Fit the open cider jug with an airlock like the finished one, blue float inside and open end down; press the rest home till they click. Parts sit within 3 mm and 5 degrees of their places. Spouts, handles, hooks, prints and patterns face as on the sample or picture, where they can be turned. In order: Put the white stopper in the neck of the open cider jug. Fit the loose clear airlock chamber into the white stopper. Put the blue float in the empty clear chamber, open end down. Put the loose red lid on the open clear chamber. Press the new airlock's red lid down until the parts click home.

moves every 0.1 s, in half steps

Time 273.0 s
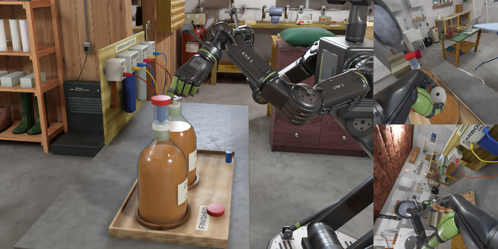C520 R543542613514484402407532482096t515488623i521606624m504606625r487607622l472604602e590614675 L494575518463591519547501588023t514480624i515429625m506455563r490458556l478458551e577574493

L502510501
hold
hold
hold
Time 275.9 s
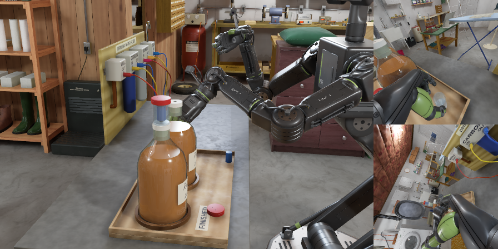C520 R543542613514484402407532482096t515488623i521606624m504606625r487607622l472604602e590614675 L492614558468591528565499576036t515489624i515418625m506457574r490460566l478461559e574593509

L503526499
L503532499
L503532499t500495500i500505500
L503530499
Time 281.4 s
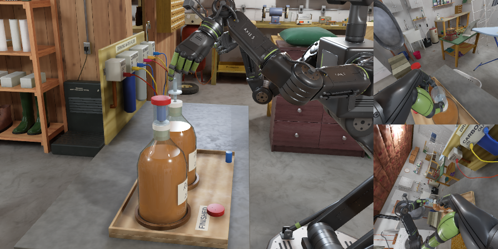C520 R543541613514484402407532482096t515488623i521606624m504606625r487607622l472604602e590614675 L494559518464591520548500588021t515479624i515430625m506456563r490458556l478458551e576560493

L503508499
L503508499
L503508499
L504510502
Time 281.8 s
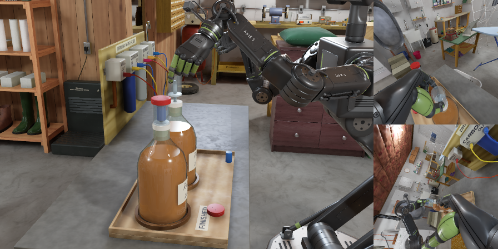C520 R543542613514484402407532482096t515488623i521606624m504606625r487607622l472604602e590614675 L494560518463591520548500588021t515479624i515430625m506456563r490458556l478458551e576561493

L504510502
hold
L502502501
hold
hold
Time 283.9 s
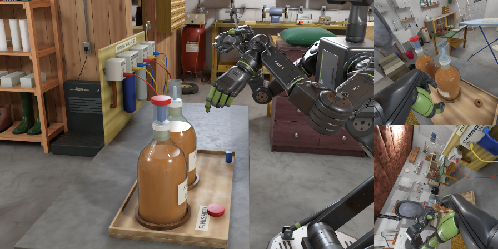C520 R543541613514484402407532482096t515488623i521606624m504606625r487607622l472604602e590614675 L524586529468592525562500578024t516480624i515427625m506456574r490460564l479461559e591574477

L542578556498510499500r500500502
L540576556499510497500
L539576558499510497500
L537576557498510499500e490528517
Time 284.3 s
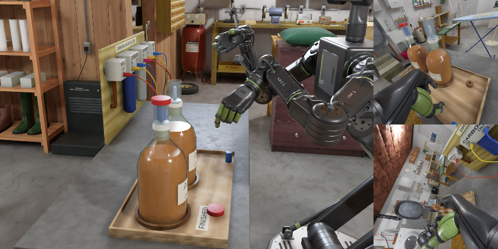C520 R543542613514484402407532482096t515488623i521606624m504606625r487607622l472604602e590614675 L532603541471592526568501574024t516480624i515426625m506457574r490460566l478461559e590583479

L535578557500508500500e489532523
L532580553500506500500e490538526
L526580543e493536523
L519572529e499530517
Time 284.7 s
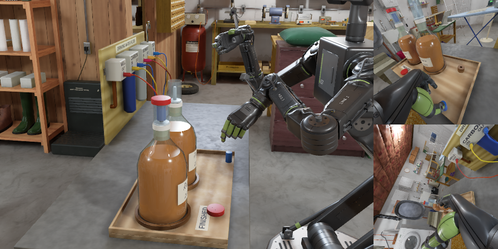C520 R543542613514484402407532482096t515488623i521606624m504606625r487607622l472604602e590614675 L538618551472592526570501571024t516480624i515426625m506457574r490460566l478461559e589591484

L512556517e500520509
L506536507
L502518501
hold
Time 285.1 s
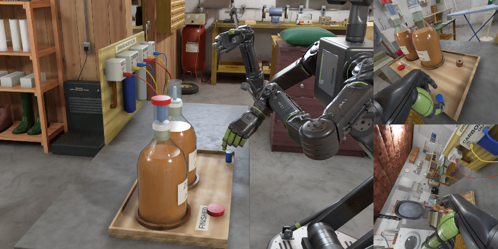C520 R543542613514484402407532482096t515488623i521606624m504606625r487607622l472604602e590614675 L540626553472592526570501571024t516480624i515426625m506457574r490460566l478461559e590595485

hold
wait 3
L501502498
L499502497
hold
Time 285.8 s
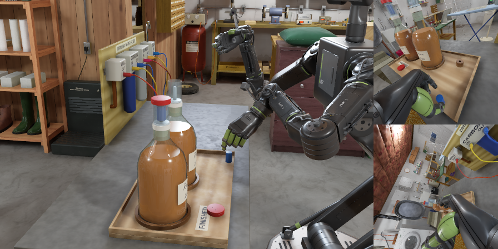C520 R543542613514484402407532482096t515488623i521606624m504606625r487607622l472604602e590614675 L539626553472592526570501571024t516480624i515426625m506457574r490460566l478461559e590595485

hold
L502500501
L502502501
L504510502
L504518500
L503524499
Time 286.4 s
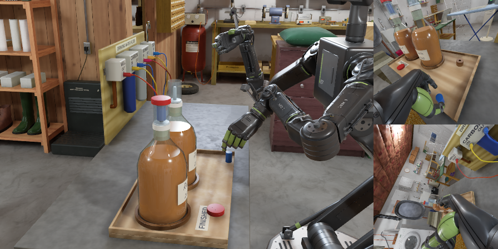C520 R543542613514484402407532482096t515488623i521606624m504606625r487607622l472604602e590614675 L540628553472592526570501571024t516480624i515426625m506457574r490460566l478461559e591596485

L503526499
L502522501
L502518501t499495500i500505500
L502512501
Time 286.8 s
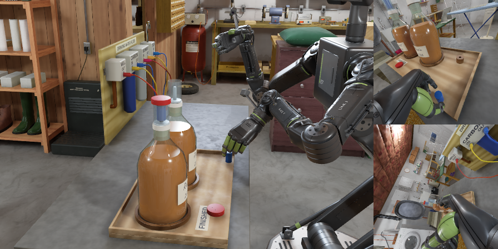C520 R543542613514484402407532482096t515488623i521606624m504606625r487607622l472604602e590614675 L540633553472592526570501571023t515480624i515427625m506457574r490460566l478461559e592598485

Li500505500
Lt500496500i500506500
L500502500t500497500
Lt500496500i500506500
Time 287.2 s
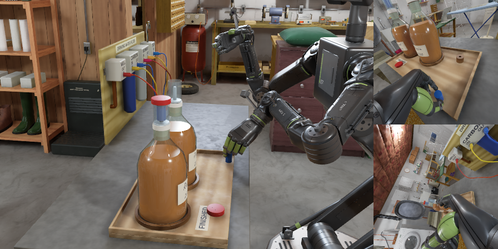C520 R543542613514484402407532482096t515488623i521606624m504606625r487607622l472604602e590614675 L540633553472592526570501571014t515474624i515434626m506457574r490460566l478461559e592598485

Lt500496500i501506500
Lt500496500i501506500
Lt501500500i500502500
Lt500496499i500505498m500500499
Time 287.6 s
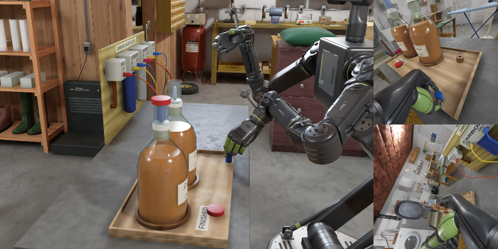C520 R543542613514484402407532482096t515488623i521606624m504606625r487607622l472604602e590614675 L540633553472592527570501571010t515472625i516438626m506457574r490460566l478461559e592598485

Lt501491498i501509497m500500497r500500497l501499498
L502500501t501488497i502511496
L502490501m500500497l501499497
L503476499t501488497i502511497m500500497r500500497
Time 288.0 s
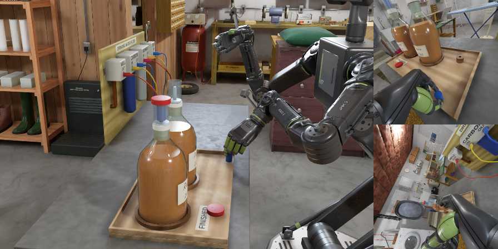C520 R543542613514484402407532482096t515488623i521606624m504606625r487607622l472604602e590614675 L540632553472592527570501571009t515472624i516440625m507457571r490460563l479460557e592598485

L500454496m500500497l500500498
L495434491m500500497r500500497l500500498e482460496
L488416483m500500497r500500497l500500498e481446489
L483406474
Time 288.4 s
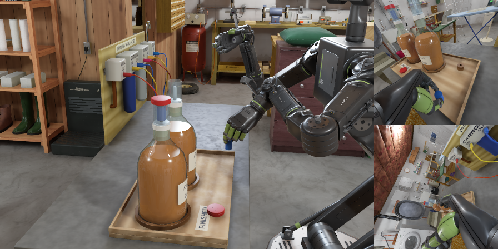C520 R543541613514484402407532482096t515488623i521606624m504606625r487607622l472604602e590614675 L538618551472592527570501571009t515471624i516439626m507456568r491460560l479460554e589591484

L480404468501496498500m500500497r500499497l500499498
L475404464500492500500e485424489
L472408460500492500500m500500497l500499498e492400479
L471408459500490500500m500499498r499499499e498394481
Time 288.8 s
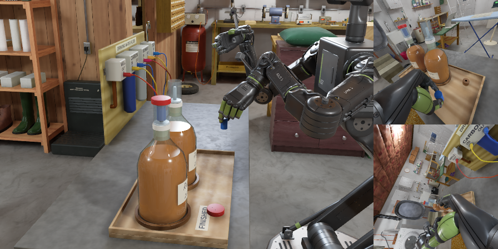C520 R543541613514484402407532482096t515488623i521606624m504606625r487607622l472604602e590614675 L533600544471592525568501574009t515471624i516439626m507456565r491459557l479459553e587576480

Re489490499 L469410459500488500500e503404488
L467410458500488500500e506414492
L463414456500490500500t501488497m500499499r500499499l500499499e508424497
L460416454499490502500
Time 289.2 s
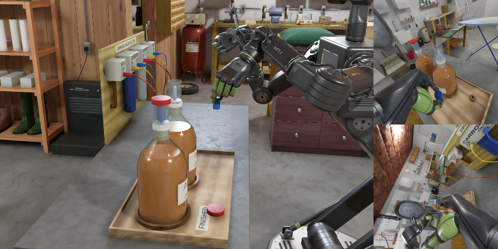C520 R543541613514484402407532482096t515488623i521606624m504606625r487607622l472604602e590614675 L524577534470593523561500579009t515471624i516439626m507455563r490458557l478459551e589558478

L456418453499488502500
L453420455500488500500
L444426454500488500500
L441434452499490502500
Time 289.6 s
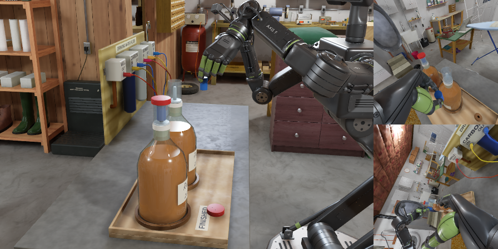C520 R543541613514484402407532482096t515488623i521606624m504606625r487607622l472604602e590614675 L513560523468593520554500584009t515471624i516439626m507454562r490458556l478458551e587550482

L443448457499490502500
L448462464499492502500e484466530
L461478475499494502500
L477490487
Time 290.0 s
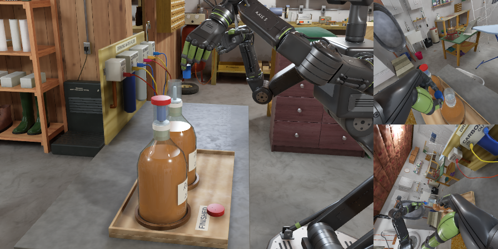C520 R543541613514484402407532482096t515488623i521606624m504606625r487607622l472604602e590614675 L501550515467593519549500587009t515471624i516439626m507454562r490458556l478458551e584545487

L491498496499498502500
L496500498
hold
L502502501
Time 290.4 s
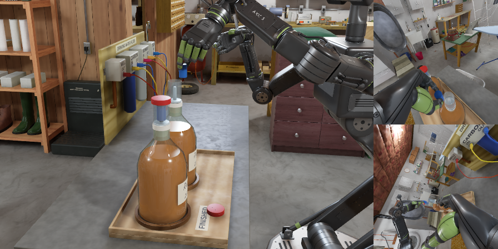C520 R543542613514484402407532482096t515488623i521606624m504606625r487607622l472604602e590614675 L499550514466592518548500588009t515471624i516439626m507454562r490458556l478458551e583545488

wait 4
L505502503
hold
hold
hold
L496502503
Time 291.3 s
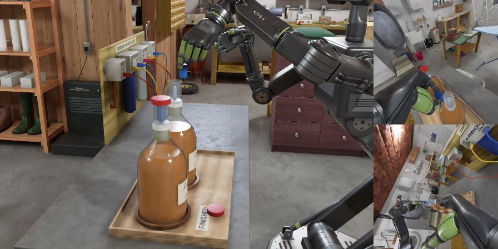C520 R543541613514484402407532482096t515488623i521606624m504606625r487607622l472604602e590614675 L500550515466592518548500588009t515471624i516439626m507454562r490458556l478458551e583545488

L488506507
L483508512499500502500
L480508515496500503500
L483506512
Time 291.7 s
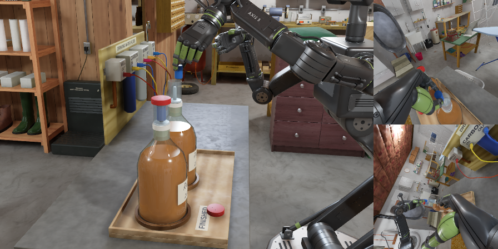C520 R543542613514484402407532482096t515488623i521606624m504606625r487607622l472604602e590614675 L496551517466592517548502588009t515471624i516439626m507454562r490458556l478458551e581545491

L489506508
L496508505
L500512500
L503518499
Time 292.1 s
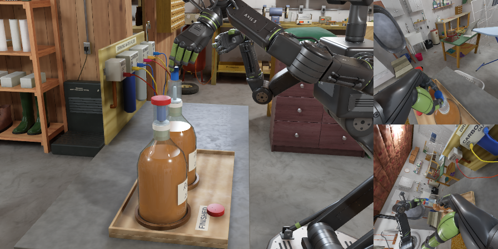C520 R543541613514484402407532482096t515488623i521606624m504606625r487607622l472604602e590614675 L494553518465592517548502588009t515471624i516439626m507454562r490458556l478458551e580546492

L504520500
L504522502
L502520501
L502516501
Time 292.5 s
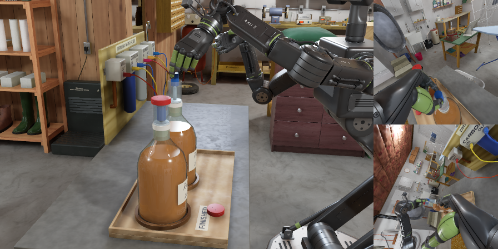C520 R543542613514484402407532482096t515488623i521606624m504606625r487607622l472604602e590614675 L494557518465592517548502588009t515471624i516439626m507454562r490458556l478458551e580548490

L502510501
hold
hold
hold
Lt501494499i501505499
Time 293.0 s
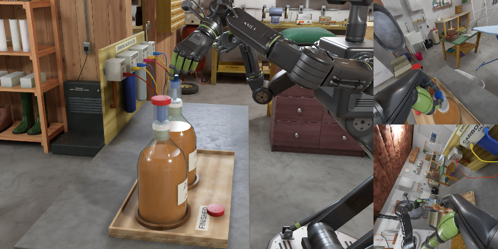C520 R543542613514484402407532482096t515488623i521606624m504606625r487607622l472604602e590614675 L494559518465592517548502588009t515471624i516439626m507454562r490458556l478458551e580549490

Lt501500500i500501500
Lt500502500i500498500
Lt500504500i500496500
L504502502t499507499i499490499m500500502r500501502l500501501
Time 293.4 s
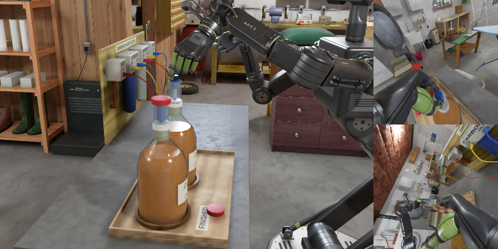C520 R543542613514484402407532482096t515488623i521606624m504606625r487607622l472604602e590614675 L494559518465592517548502588014t516474624i516436626m507454562r490458556l478458551e580549490

Lt499506500m500502506r500503503l501502505
Lt499502500i499495500m500502507r500502506l500502503
Li500499500m500502508r500501504l501502506
L505496498t500501500i500498500m499500506r500500503
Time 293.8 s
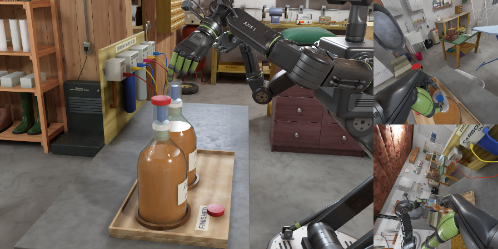C520 R543542613514484402407532482096t515488623i521606624m504606625r487607622l472604602e590614675 L494559518465592517548502588020t515478624i515429626m507457571r490460561l478461556e580549490

L512490494500498500500r500500502l501501504
L525502485t500511500i500489500r500500502
L538534472502496501500t500514500i500487500m500500501r500500502e527510462
L546564460502494501500r500500502l500500501e538526447
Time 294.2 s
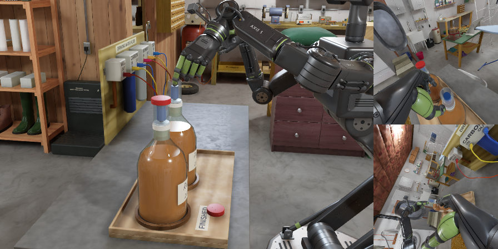C520 R543542613514484402407532482096t515488623i521606624m504606625r487607622l472604602e590614675 L499562513464592516546502589037t515489624i515417625m506457574r490460564l479461559e583550485

L546578453502494501500i500494500r500500502e544536445
L544584450500494500500e546536449
L540586448500494500500
L537586449502494501500r500500501
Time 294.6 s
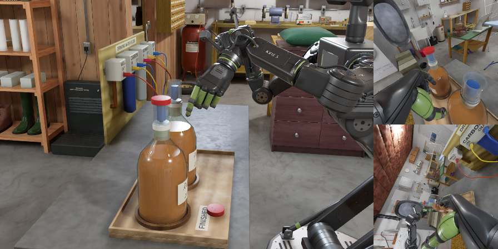C520 R543542612514484402407532482096t515488623i521606624m504606625r487607622l472604602e590614675 L508581502463592515541502591042t515493624i515414626m506457574r490460565l479461560e594559473

L535586450502494501500
L534584447
L532584447500496500500
L530586446502494501500
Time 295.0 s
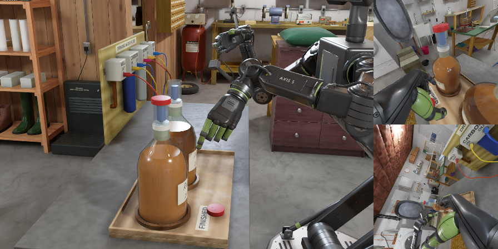C520 R543541612514484402407532482096t515488623i521606624m504606625r487607622l472604602e590614675 L515599490462591515538501593043t515493624i515414626m506457574r490460566l479461560e606567465

L530586446502492501500e549508477
L529586448500494500500
L527588448500496500500
L524588454
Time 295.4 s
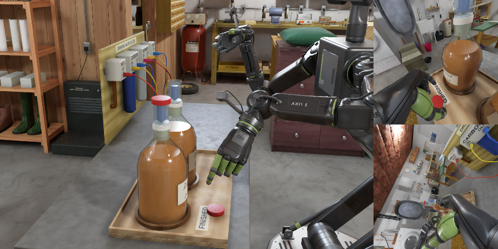C520 R543541612514484402407532482096t515488623i521606624m504606625r487607622l472604602e590614675 L521618478461591514534500594043t515493624i515414626m506457574r490460566l479461560e616570461

L519584465
L515570478
L507548490
L503526499
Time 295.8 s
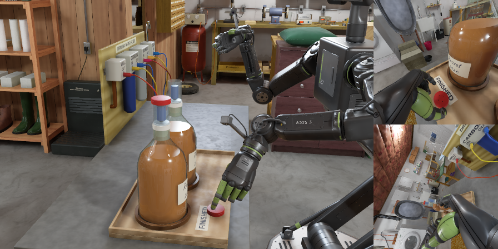C520 R543541612514484402407532482096t515488623i521606624m504606625r487607622l472604602e590614675 L523632473461591514534500594043t515493624i515414626m506457574r490460566l479461560e619573460

L501510503
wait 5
L501500503
hold
hold
hold
L499508502
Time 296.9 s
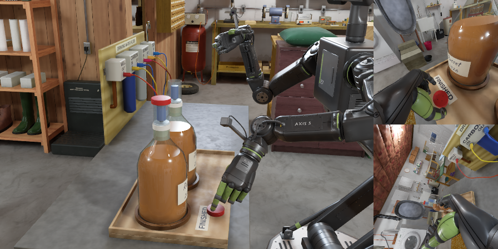C520 R543541612514484402407532482096t515488623i521606624m504606625r487607622l472604602e590614675 L523632474461591514534500594043t515493624i515414626m506457574r490460566l479461560e619573460

L498516504
L498524504
L499526502
L501524503
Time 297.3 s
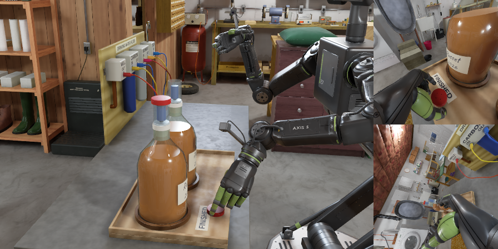C520 R543542612514484402407532482096t515488623i521606624m504606625r487607622l472604602e590614675 L522637474461591514534500594043t515493624i515414626m506457574r490460566l479461560e618575461

L501518503t500495500i500504500
L502512501
L502506501t500495500i500505500
L502504501t500495500i500505500
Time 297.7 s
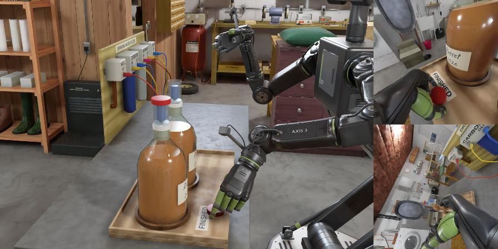C520 R543541612514484402407532482096t515488623i521606624m504606625r487607622l472604602e590614675 L522639474461591514534500594038t515490624i515418626m506457574r490460566l479461560e617575461

Li500505500
Li500505500
Lt500496500i500505500
Lt499495500i500505500
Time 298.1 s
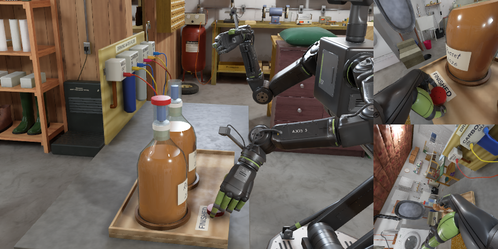C520 R543542612514484402407532482096t515488623i521606624m504606625r487607622l472604602e590614675 L522639474461591514534500594033t516488624i515424626m506457574r490460566l479461560e617575461

Li500505500
Lt499501500i500505500
Lt499501500i500506500
Lt499496500i500504499
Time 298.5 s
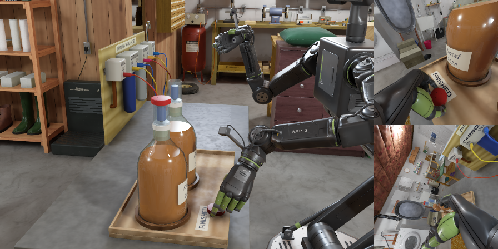C520 R543542612514484402407532482096t515488623i521606624m504606625r487607622l472604602e590614675 L522639474461591514534500594031t516488624i515429626m506457574r490460566l479461560e617575461

Lt500489499i501507498m500500498r500499498l500499498
Lt500484498i501511497m500500497r500500497l501500497
L502494501t500484498m500500497
L502480501t500484498i501512498m500500497r500500497l501499497
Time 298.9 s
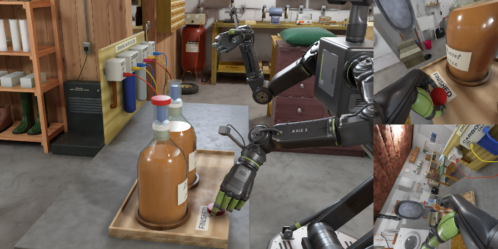C520 R543542612514484402407532482096t515488623i521606624m504606625r487607622l472604602e590614675 L522638474461591514534500594028t516486624i515429625m506457571r490460563l479461557e617575461

L500456504m500500497r500500497l501500497
L500434509m500500497r500500497
L496414518t501487498i502514497m500500497r500500497l500500498
L492406525t500489499i501512498m500500497r500500497l500500498e491472500
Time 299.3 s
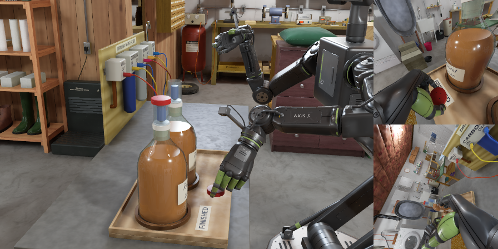C520 R543541612514484402407532482096t515488623i521606624m504606625r487607622l472604602e590614675 L522625476461591514534500594028t516485624i515428626m506457568r491460560l479461554e618572460

L492404531t500493499i501508498m500500497
L490404535500498500500t500494500i501507499m500499498r499499499l500499499
L488406539r499498500
L487406541t500492500
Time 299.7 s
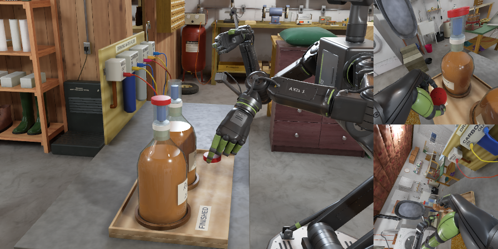C520 R543542612514484402407532482096t515488623i521606624m504606625r487607622l472604602e590614675 L519602484461591514533500594029t515486625i515428626m506456565r490459558l479460552e613568462

L487408542500498500500t501490499i501509498r500498499l500499500
Re491490500 L484408543t501489499i501510498m500500499l500499499e450466525
L483410545500498500500t501491499i501509498r500499498e449460529
L481410549t501489499i501510498m500499498
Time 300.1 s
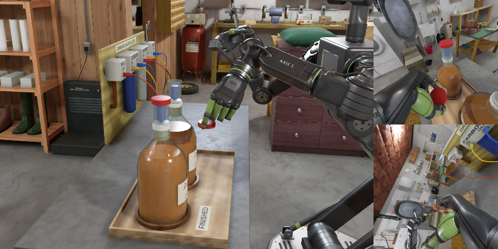C520 R543542612514484402407532482096t515488623i521606624m504606625r487607622l472604602e590614675 L515581493461591513532500595029t516486625i515428625m506456564r490458557l478459552e603562467

L478412551t501488498i501511497
L476416551500498500500t501486498i501513497r500499499
L470420554
L466428557
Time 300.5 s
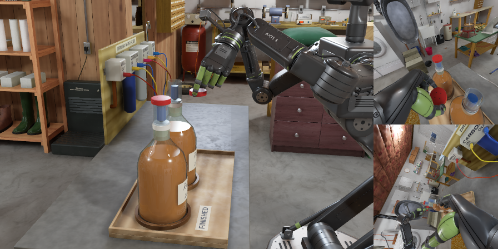C520 R543541612514484402407532482096t515488623i521606624m504606625r487607622l472604602e590614675 L508563504462591513531500595029t516485624i515429625m506455563r490457556l478459551e591554476

L464444556e451452561
L465462550
L472480535501498503500
L484494519
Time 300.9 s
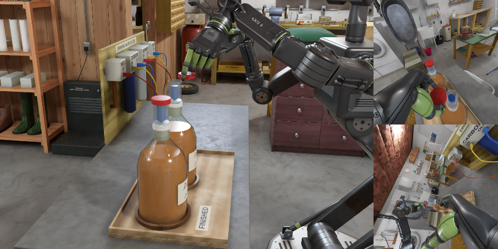C520 R543542613514484402407532482096t515488623i521606624m504606625r487607622l472604602e590614675 L501556514461591513531500595029t516485624i515429625m506455563r490457556l478459551e582547487

L494500508
L498500504
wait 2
L502502501
L502502501
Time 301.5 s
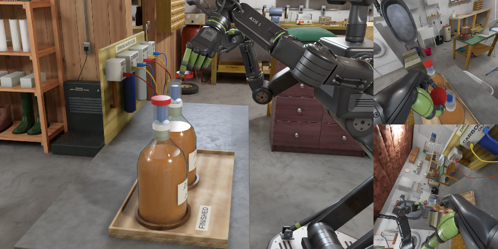C520 R543542613514484402407532482096t515488623i521606624m504606625r487607622l472604602e590614675 L500555514461591513531500595029t516485624i515429625m506455563r490457556l478459551e581547489

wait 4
L504502500
hold
hold
hold
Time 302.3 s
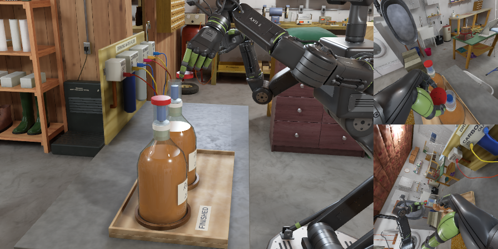C520 R543542613514484402407532482096t515488623i521606624m504606625r487607622l472604602e590614675 L500556514461591513531500595029t516485624i515429625m506455563r490457556l478459551e581547489

L494504504500502500500
L485506508499504497500
L477508511499506497500
L474508512500506500500t500486498l500500499
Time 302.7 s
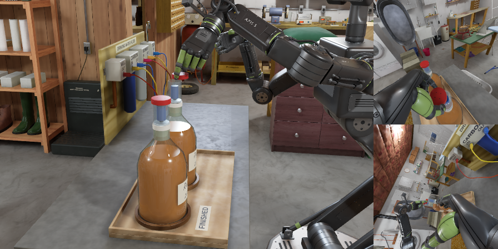C520 R543542613514484402407532482096t515488623i521606624m504606625r487607622l472604602e590614675 L496557516462592514534500594029t516485624i515429625m506455563r490457556l478459551e580547491

L480508510500504500500
L488506507500504500500
L496506505
L499506502
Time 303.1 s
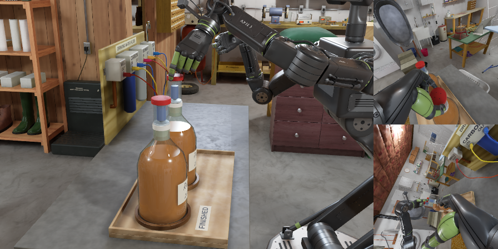C520 R543541613514484402407532482096t515488623i521606624m504606625r487607622l472604602e590614675 L493558517463592515536499593029t515485624i515429625m506455563r490457556l478459550e578548493

L502508501
L502510501
L502510501
L504508502
